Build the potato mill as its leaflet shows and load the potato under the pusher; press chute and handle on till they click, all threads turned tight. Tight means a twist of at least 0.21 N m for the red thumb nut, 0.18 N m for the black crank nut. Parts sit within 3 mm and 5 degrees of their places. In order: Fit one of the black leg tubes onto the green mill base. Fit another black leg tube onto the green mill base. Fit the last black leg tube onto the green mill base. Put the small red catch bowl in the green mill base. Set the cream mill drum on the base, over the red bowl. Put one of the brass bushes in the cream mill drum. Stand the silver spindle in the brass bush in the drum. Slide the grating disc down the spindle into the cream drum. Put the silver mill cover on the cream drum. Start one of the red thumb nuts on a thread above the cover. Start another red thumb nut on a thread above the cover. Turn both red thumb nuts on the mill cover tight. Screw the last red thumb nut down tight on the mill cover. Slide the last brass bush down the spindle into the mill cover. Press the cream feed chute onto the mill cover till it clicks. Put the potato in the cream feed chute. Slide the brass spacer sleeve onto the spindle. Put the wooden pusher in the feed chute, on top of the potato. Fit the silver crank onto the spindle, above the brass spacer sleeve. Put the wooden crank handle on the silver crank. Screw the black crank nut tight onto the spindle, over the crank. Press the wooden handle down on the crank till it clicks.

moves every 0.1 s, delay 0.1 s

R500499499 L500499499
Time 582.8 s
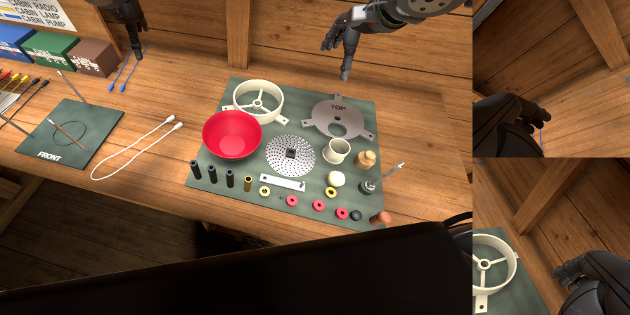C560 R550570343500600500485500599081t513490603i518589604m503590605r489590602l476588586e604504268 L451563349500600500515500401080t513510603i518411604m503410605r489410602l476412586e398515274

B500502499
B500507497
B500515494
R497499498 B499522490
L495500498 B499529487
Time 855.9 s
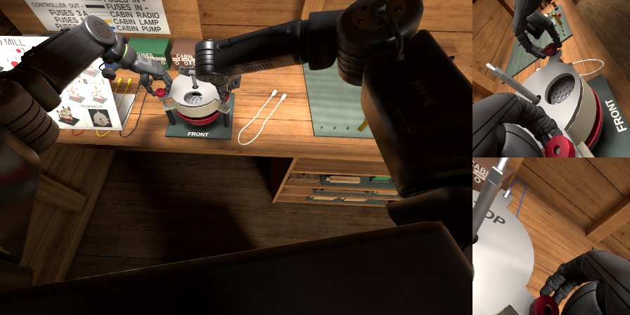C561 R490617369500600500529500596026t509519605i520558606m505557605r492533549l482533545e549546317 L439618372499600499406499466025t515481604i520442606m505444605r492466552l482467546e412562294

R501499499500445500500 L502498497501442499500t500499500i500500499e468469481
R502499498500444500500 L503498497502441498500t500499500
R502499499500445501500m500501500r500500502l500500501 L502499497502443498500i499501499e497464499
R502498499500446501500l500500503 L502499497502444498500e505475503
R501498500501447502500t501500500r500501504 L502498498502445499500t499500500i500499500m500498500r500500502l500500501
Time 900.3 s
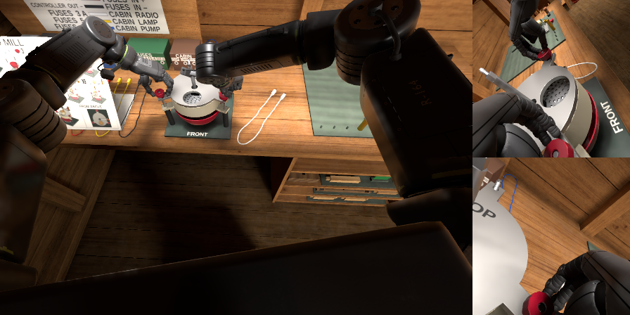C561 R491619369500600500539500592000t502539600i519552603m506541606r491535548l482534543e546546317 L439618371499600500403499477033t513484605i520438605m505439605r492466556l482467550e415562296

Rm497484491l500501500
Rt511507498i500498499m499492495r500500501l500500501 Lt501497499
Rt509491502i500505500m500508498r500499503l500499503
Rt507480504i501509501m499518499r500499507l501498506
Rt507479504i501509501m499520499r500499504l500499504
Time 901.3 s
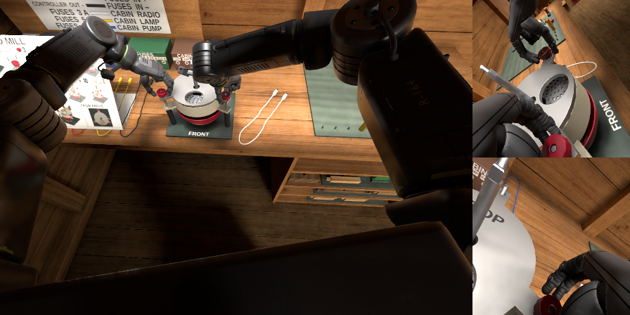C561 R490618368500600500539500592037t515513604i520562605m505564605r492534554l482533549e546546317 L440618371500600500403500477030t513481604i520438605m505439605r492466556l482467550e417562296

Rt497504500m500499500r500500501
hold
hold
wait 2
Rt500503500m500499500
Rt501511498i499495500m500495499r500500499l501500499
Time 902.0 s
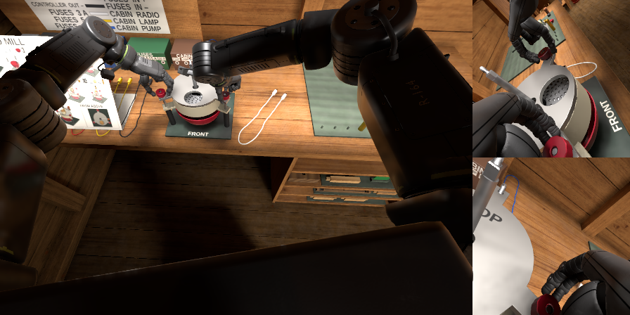C561 R490618368500600500539500592031t512517604i520561605m505562605r492534555l482533550e546546317 L439618371500600500403500477032t512483604i520438605m505439605r492466556l482467550e417562296

Rt500504500i499499500m500498500r500499500l501500500
Rt501512497i499494499m500495498r500500498l500500499
R502500500500488500500t500498500i500502500m500501500r500500501l500500501
R502500500500466500500t500497501m500501501
R502499500500446500500t500496501m500502502r500500501e540495499
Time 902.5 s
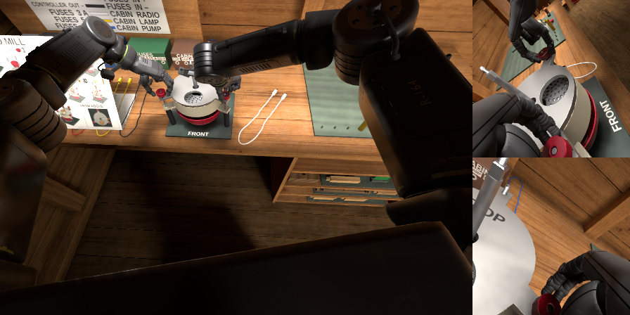C560 R490618369500600500527500596028t513519604i519559605m505559604r492534555l482533550e550545317 L440618372500600500403500477032t512483604i520438605m505439605r492466556l482467550e417563296

R502499499500435500500m500501501e544494497
R502499498501433501500
R502499497501437501500t500501499
R500498497501443502500i501497500
R498498497501460502500i501494500e511503498
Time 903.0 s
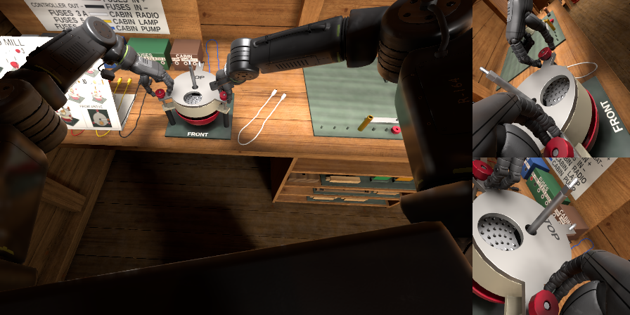C561 R491619369501600499442502582033t513518604i517567606m505560606r492534555l482533550e564544315 L439618371500600499403499477032t513484604i520438605m505439605r492466556l482467550e416563295

R496497496501477502500t500502500i503497500m500497500
Rt500504501i504496500m500494500 Lt500499501
hold
Rt500504500m500494500 Lt500498500
Rt500505500m500494500 Lt500498500
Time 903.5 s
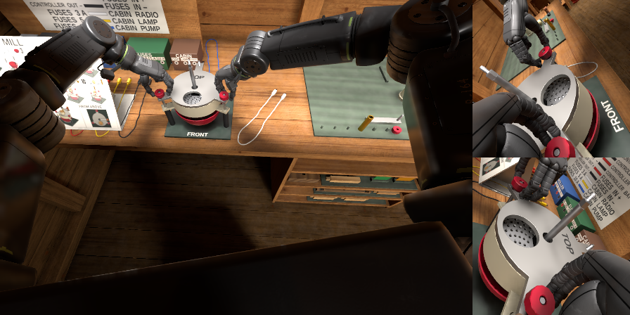C561 R491619369500600500428500570026t513522605i516567606m505554606r492534555l482533550e566544314 L439618371499600499403499477033t513484605i520438605m505439605r492466556l482467550e415562294

Rt500505499m500494499
Rt500500499m500494499 Lt500498500
Rm500494500
Rt500499500i504502499
Rt500499500m500495500
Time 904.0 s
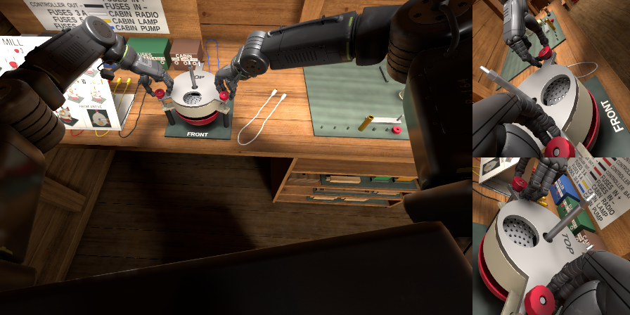C561 R491619369501600500428500570022t513522604i516567606m505546606r492534555l482533550e565544314 L439618371499600499403499477032t513483605i520438605m505439605r492466556l482467550e415562294

Rt500504500i504499500m500498499 Lt500498499
Rt501514496i504492499m500494496r500500498l500500498
R495499494t503524492i500487499m500489493
Rt503525490i499488498m500488492r500500497l501500498
R494498494500501501500t503525490i499491499m499486493l501501498
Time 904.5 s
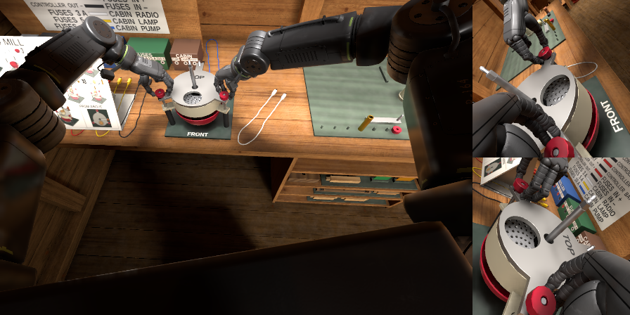C561 R491619369500600500428500569010t510529603i519560605m507544605r492534553l482533548e565544315 L439618371499600499403499477032t512483604i520438605m505439605r492466556l482467550e415562295

R494498492499515500500t506522491i499491498m497486493r500500498e497505501
R494498492499533500500i499491498r500500498l500500498
R494499494500549500500t509521491i499489497r500500498l500500498
R493498494501560500500t508522491i499490498m499487494r500500498
R493498494501566501500e457506506 Lt500498500
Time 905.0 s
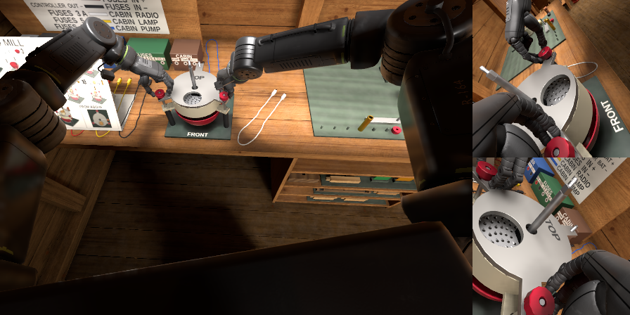C561 R492619369501600499458501591004t507532602i519556604m505542604r492533551l482534545e564545315 L439619371499600499403499476032t513483604i520438605m505439605r492466556l482467550e415563295

R492498495501569500500t509521491i500493498m498487493r500500498l500500498e446504504
R492498495501560500500i499492498m498486493r500501498e447502502
R492498496501539499500t511520492m498485492l500501499e460504501 Lt501497500
R492498496501519499500l500501499
Rt512519492i500494498m497484491r500501499
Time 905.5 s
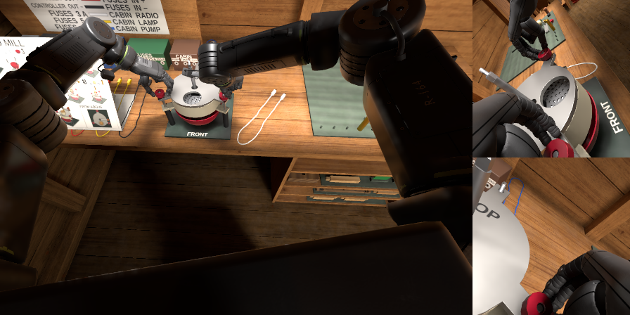C561 R492619369500600500536500593000t503537601i519552604m506542606r492534548l482534543e548546317 L439618371499600500403499477032t512483604i520438605m505439605r492466556l482467550e416563296

R492499497500502500500t512519492l500501499
Rm497484491
hold
Rt512510496i499497499m499491494r499500501l500500501
Rt510494502i500504501m500507498r500500503l500499503
Rt508481504i500509502m500517500r500499507l501498506
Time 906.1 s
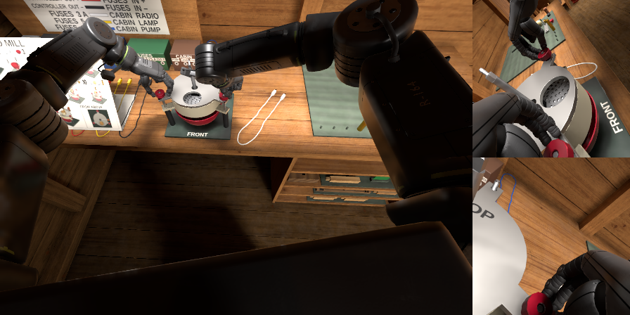C560 R491619369500600500540500592000t502538600i519552603m506541606r492535547l482535543e546547317 L439618372499600500403499477032t513483605i520438605m505439605r492466556l482467550e416563296

Rt508478504i501510502m500519500l500499504
Rt511478504m500518500r500500503
Rt516485502i500502500m498509499r500500502l500500501
Rt508494500m499502500l500500501 Lt500501500
Rt501502500l501499502 Lt500502500
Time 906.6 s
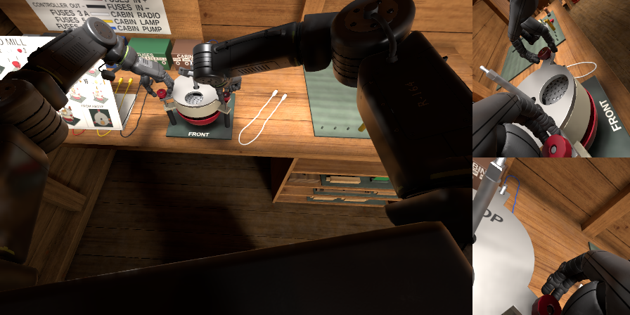C561 R491619369500600500539500592038t514513605i520562606m505564605r492534554l482534548e547547317 L440619372500600500403500477030t513481604i520438605m505439605r492466556l482467550e417563296

Rt497505500m500498500l500500501
Rl500500501
Rl500500501
hold
hold
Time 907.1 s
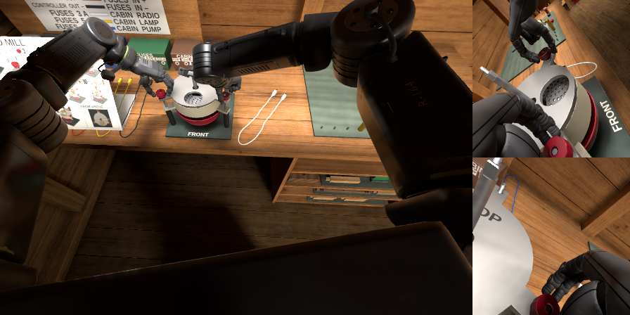C561 R490619369500600500539500592032t513517605i520561605m505562605r492534555l482533550e546547317 L439619372500600500403500477032t513483604i520438605m505439605r492466556l482467550e417563296

hold
Rt500502500i500499500m500499500
Rt500510498i500495499m500495499r500500499l500500499
R501499499500490500500t500503500i500499500m500499500r500500501l501500500
R501499499500469500500t500499500
R501499500500448500500r500500501e538495499
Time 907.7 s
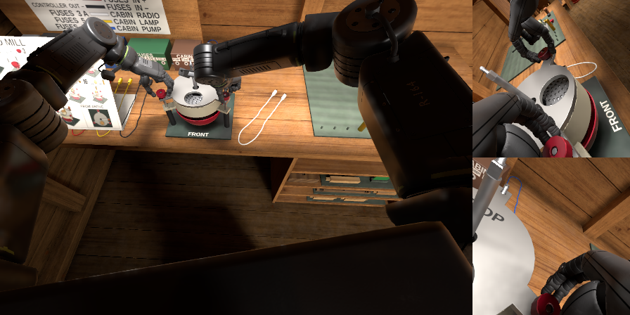C560 R490619368500600500534500594027t513519604i520559605m505559605r492534555l482533550e547547317 L440619372500600500403500477032t513483604i520438605m505439605r492466556l482467550e417563296

R502499499500435501500
R502499498500432501500e540496496
R502499498500436501500
R500498498501441502500
R498498497502458502500t500501500i501494499
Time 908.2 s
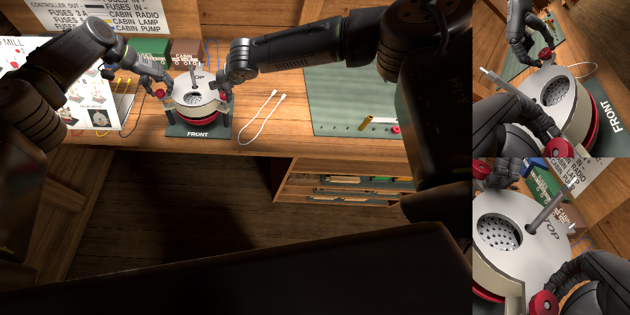C561 R491619369502600498443502582033t513518604i517567606m505561605r492534556l483533550e564544315 L439618371499600499403499477032t513484604i520438605m505439605r492466556l482467550e416563295

Rt500503500i503497499m500498500
R495497494501490502500t500505500m500495500 Lt499499500
Ri504497500
Rt500504500m500495500 Lt499498500
Rt500504500m500495500 Lt499498500
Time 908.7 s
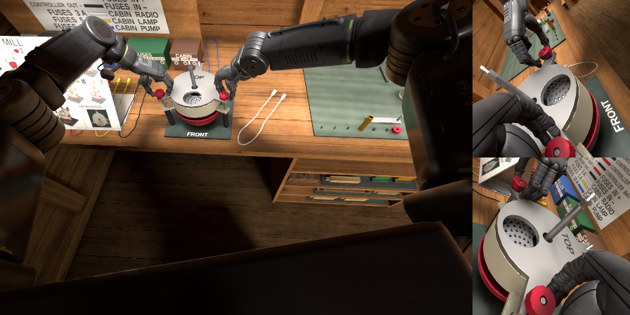C561 R491619369500600500428500570027t513522605i516567605m505557605r492534556l483533550e566545314 L439618371499600499403499477033t513484605i520438605m505439605r492466556l482467550e415562294

Rt500499500m500495500
Rm500495500 Lt499498500
Rm501495500
Ri504502500m501495500
Rm500495500
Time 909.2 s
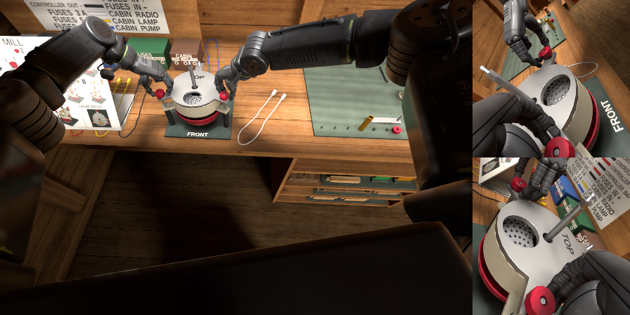C561 R491619369500600500428500570024t513521605i515567606m505550606r492534556l483533550e566545314 L439618371499600499403499477032t512483605i520438605m505439605r492466556l482467550e415562294

Rm500494500
Ri505502500m500493499
Rt500505499i504500500m500496498 Lt500498499
Rt501515496i501494499m500492495r500500498l500500498
Rt502525492i499489499m499487492
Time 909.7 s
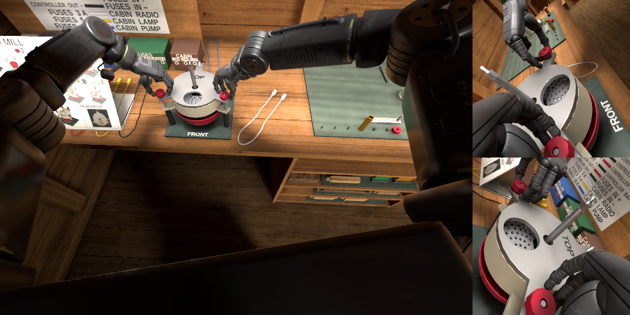C561 R491618369500600500428500569024t513522604i520569606m505548607r492534556l483533550e566545315 L439618371500600499403499477032t512483604i520438605m505439605r492466556l482467550e416562295

Rt503526490i499488499m499486492r500500497l500500498
R495498495500501500500t503526490i499491499m500484492l500500498
R495499496499516499500t504525489i500492498r500500498e492502502 Lt500498500
R495499497499534500500t505525490m503489495r500500498l500500498e487501503
R494499496500551500500r500500498l500500498
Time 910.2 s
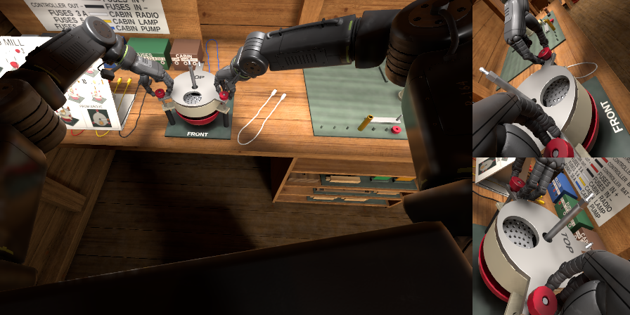C561 R491619369500600499434501575013t510527603i520561605m504544605r492534552l482533547e566545315 L439618371499600499403499476032t512483604i520438605m505439605r492466556l482467550e415563295

R494498496501562500500
R495498497501568500500t509524490m502487492r500500498l500501498e457503505
R494498498502570500500t508522491i499495499r500500498e445503504
R493498498502558500500e449504502
R493497498502537499500m501493496r499501498l500501499 Lt501498500
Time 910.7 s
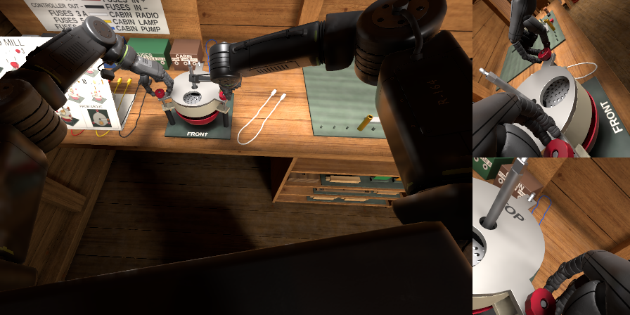C560 R491619369499600499525501597002t504534601i519556604m503539603r492534549l482534544e550546318 L439618372499600500403499477032t512483604i520438605m505439605r492466556l482467550e416563296

Rt511520492i499494499m500489495l500501499
hold
Rt512519492m500486493r500501499l500500499
Lt501498500
Ri500496499
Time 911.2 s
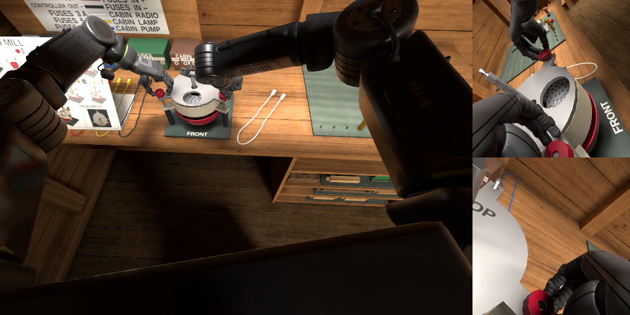C560 R491619369500600500540500592000t503536601i519554604m505541605r492535547l482535543e546546318 L439618372499600500403499477032t512484605i520438605m505439605r492466556l482467550e416563296

Rt511510497i500499500m500494496r500500501l500500501
Rt510494502i501504501m501509499r500499505l500499502 Lt501498500
Rt508483503i501507501m500517500l501498506
Rt509481503i501507501m500519500l500499504
Rt512481503m500518500r500500502
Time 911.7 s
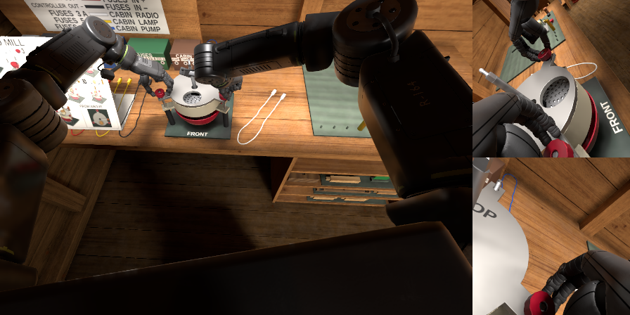C560 R491618369500600500539500592022t503523603i520560605m505555605r492534552l482533547e546546317 L439618372500600500403499477031t513483605i520438605m505439605r492466556l482467550e416563296

Rt514487501m500508500r500500502l500500501
Rt507494500m500502500l500500501 Lt500501500
Rt500501500r500500502
Rt497504500m500498500l501500501
Rt496505500
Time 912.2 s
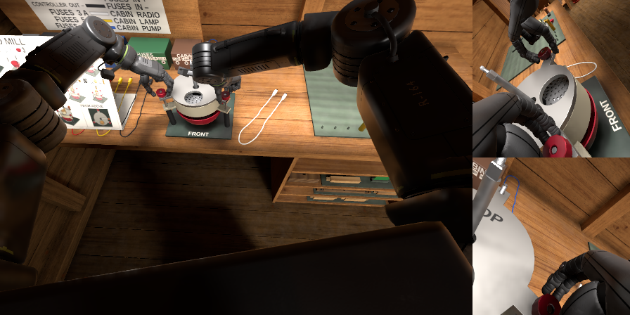C561 R490618368500600500539500592035t515514604i520562605m505562605r492534554l482533549e546546317 L439618371500600500403500477031t513483605i520438605m505439605r492466556l482467550e416562296

Rr500500501
Rl500500501
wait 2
Rt500501500i500499500
Rt501510498i500495499m500496499r500500499l500500499
Rt500502500i500499500m500499500r500499500l500499500
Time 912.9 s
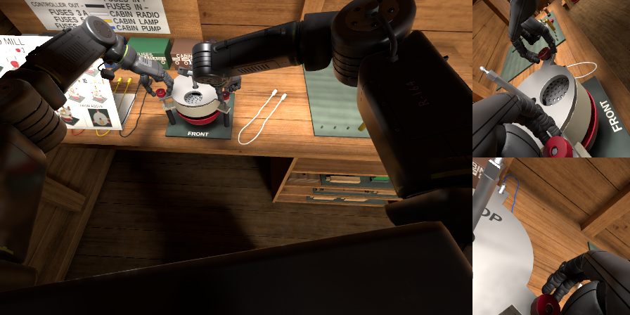C561 R490618368500600500539500592031t513517604i520561605m505562605r492534555l482533550e547546317 L439618372500600500403500477032t513483605i520438605m505439605r492466556l482467550e417562296

Rt501511498i499495499m500495499r500500499l500500499
R501499500500488501500t502519495i499492498m500492498r500500497l501500498
R501499500500466501500t500498501i500501501m500501501r500500501l501500501
R502499500500446500500i501503501l500500501e540495499
R502499500500435500500t499496501i501504501m500504502r500500502
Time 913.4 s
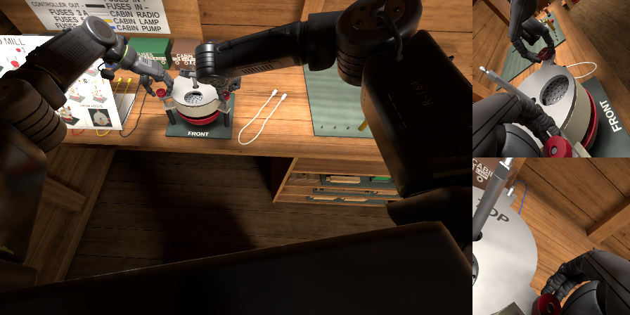C560 R490618369500600500519500598025t514520604i520558605m505558605r492534554l482533549e554546318 L440618372500600500403500477032t513483605i520438605m505439605r492466556l482467550e417563296

R503499499500433500500t498498500i500502500m500502501e539496496
R502499498500436501500t499499500
R501499498501443502500t500501500i500499500m500499500
R500499499501460502500
R500499500m500499499
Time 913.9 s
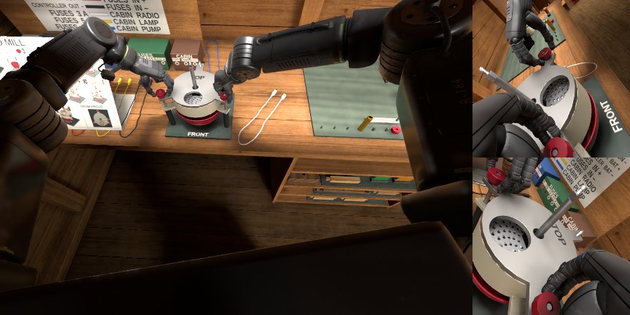C560 R490619368501600499436502577030t513518605i520561605m505561606r492534556l482533550e566546316 L439618372500600500403500477032t513483605i520438605m505439605r492466556l482467550e417563296

R499499499501492501500
Rt500504500i500497500m501496500
Rt500506500i500495500m500495500
Rt500506500i500495500m500495500
Rt500502499i500499499m500499499
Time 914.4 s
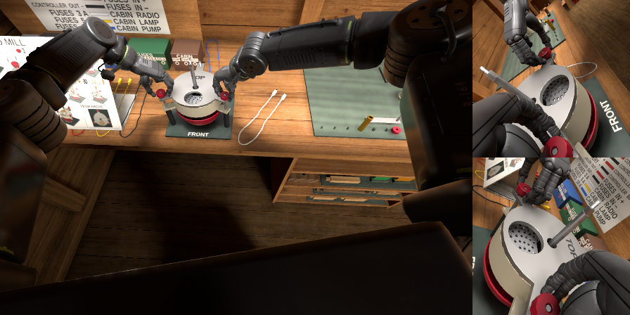C560 R490619369500600500427500568024t513521605i520558606m505557606r492534556l482533550e567546316 L439618372500600500403500477032t513483605i520438605m505439605r492466556l482467550e417563296

Rt501512497i499495499m500495498r500500499
Rt502522492i498490497m500491496r500500497l501500498
R501499498500503500500t503528489i498486496m499488495
R501500498500519500500e496502501
R500499498500537500500t503526490i498485495m500488495r500500498l500500498
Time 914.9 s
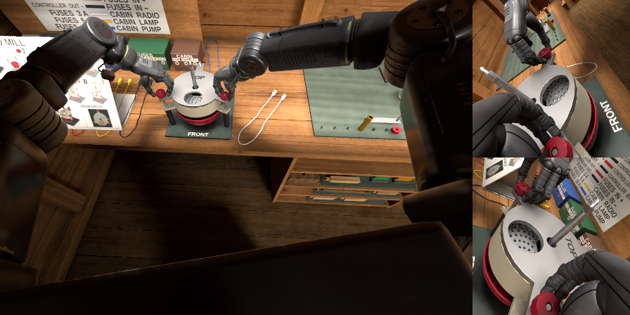C561 R490619369500600500429500570020t513523604i520557605m505556605r492534553l482533548e566546316 L439618372500600500403500477032t513483605i520438605m505439605r492466556l482467550e417563296

R500499499500553500500r500500498
R500499500501562500500r500500498l500500498
R501499500501568500500t510525491i497487496m499486495r500500498l501501498e456501505
R502498500501570500500t514525491r500500498
R502498499501557499500t519525491r500500498l500501498e451503502
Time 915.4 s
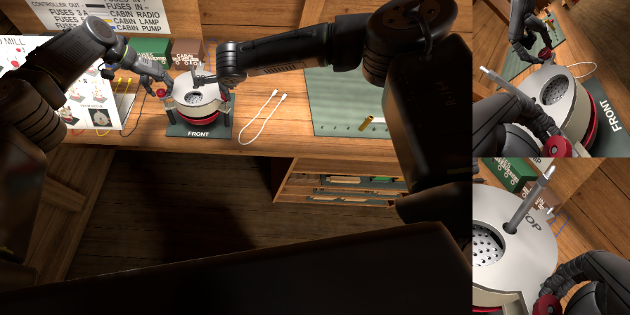C561 R490619369499600499499501600017t500526602i521554605m506557605r492534550l482534545e559547317 L440618372500600500403500477032t513483605i520438605m505439605r492466556l482467550e417563296

R500498497501535500500t521524491m499490496r500501498
Rt513524491i498487496m499490496
hold
Ri499486496r499501499l500501499 Lt499499500
Rt511521492i499485496
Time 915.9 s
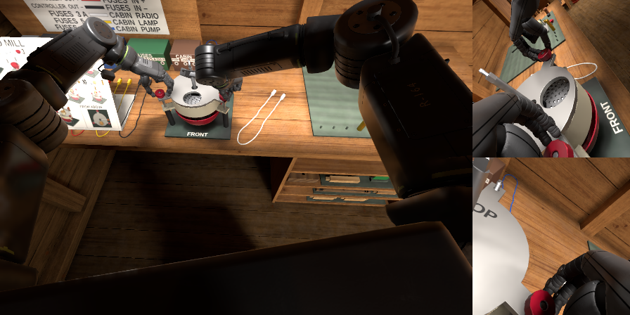C560 R491619369499600500539500592005t503532601i520554605m504545602r492535548l482535544e547548318 L439618372500600500403499477033t513484605i520438605m505439605r492466556l482467550e416563296

Rt511520493
Rt511511497i499492497m500501500r500500501l500500501
Rt510494502i499501499m501510503r500499505l500499503 Lt500499499
Rt509484503i500507500m501516504l501498504 Lt500498499
Rt510483503i499507500m501516503l501498505
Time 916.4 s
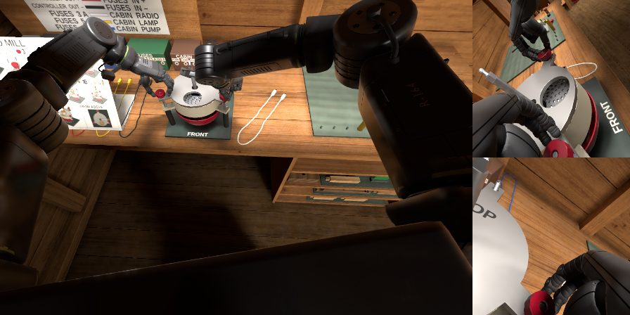C560 R491619369500600501540500592009t502531602i520555605m505550603r491534550l482535545e547548318 L439618372499600500403499477032t512483604i520438605m505439605r492466556l482467550e416563296

Rt513484502i500507500m500509501r500500502
Rt512490501i500503500m500503500r500500502l500499503
Rt505496500 Lt500501501
R501499498500500500500t499502500i500499500r500500502l500500501
Rt496504500
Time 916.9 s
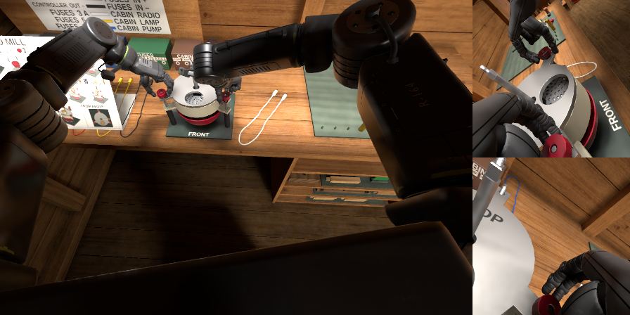C561 R491619368499600500539500592037t516513604i520562605m505562605r491534554l482532550e547547317 L439619372500600500403500477032t512483605i520438605m505439605r492466556l482467550e417563296

hold
hold
hold
Rt500502500i500498500m500498500
Rt500507499i500497500m500496499
Rt500502500i500499500m500498500
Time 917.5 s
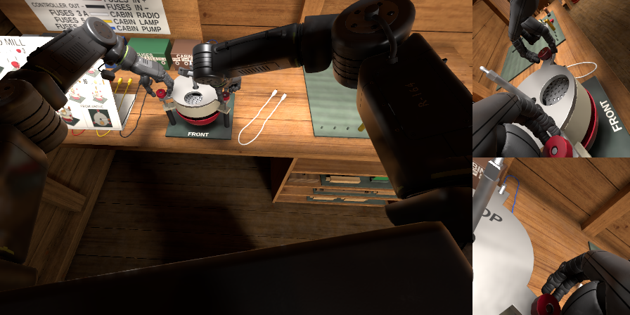C561 R490619368500600500539500592032t513517604i520561605m505562605r491534555l482533550e547547317 L439619372500600500403500477032t512483605i520438605m505439605r492466556l482467550e417563296

Rt501509498i499496499m500496499r500500499l500500499
R501499500500495500500t500499500i500501500m500501500r500500501l501500500
R501499500500475500500
R502499500500454500500t500497501r500500501e535494499
R502500499500439500500
